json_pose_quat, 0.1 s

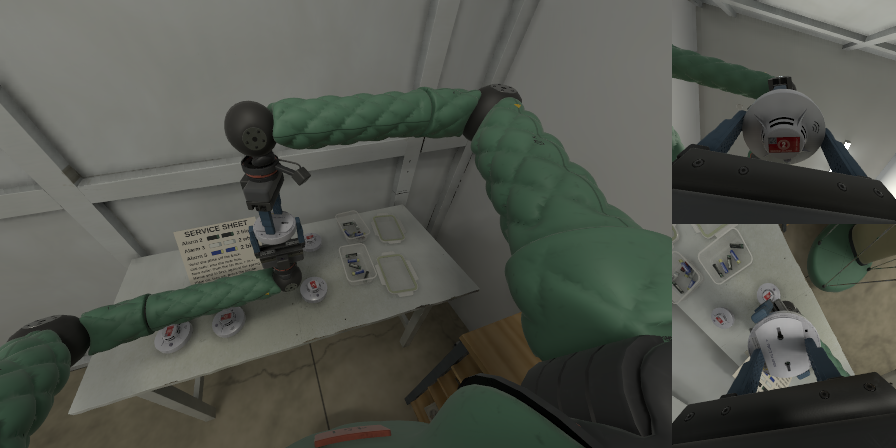R 568 -2 406, 1 0 -100, -94 35 -1, 57. L 569 -1 380, 0 0 100, 0 100 0, 99. Base. Head -17 42. Camera 144 -25 758, 70 -22 -68, -29 -96 0
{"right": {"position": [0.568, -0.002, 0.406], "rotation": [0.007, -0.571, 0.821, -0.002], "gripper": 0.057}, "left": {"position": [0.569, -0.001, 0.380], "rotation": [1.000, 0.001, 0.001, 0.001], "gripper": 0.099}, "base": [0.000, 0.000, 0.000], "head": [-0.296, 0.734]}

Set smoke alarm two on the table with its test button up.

{"right": {"position": [0.567, -0.002, 0.405], "rotation": [0.007, -0.571, 0.821, -0.003], "gripper": 0.072}, "left": {"position": [0.568, -0.001, 0.379], "rotation": [1.000, 0.001, 0.000, 0.001], "gripper": 0.089}, "head": [-0.294, 0.733]}
